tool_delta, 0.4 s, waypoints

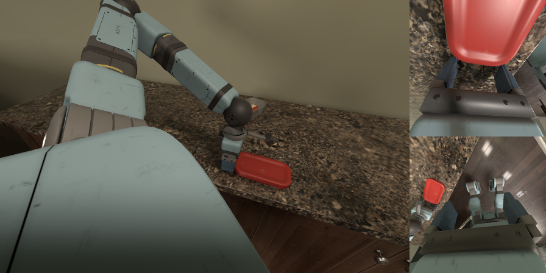R 386 153 134, 0 100 0, 43 0 -90, 94. L 86 418 396, -1 100 0, -34 0 -94, 76. Camera 444, 0 64 77, 100 0 0

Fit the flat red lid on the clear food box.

R500500500 L506500509500500500495
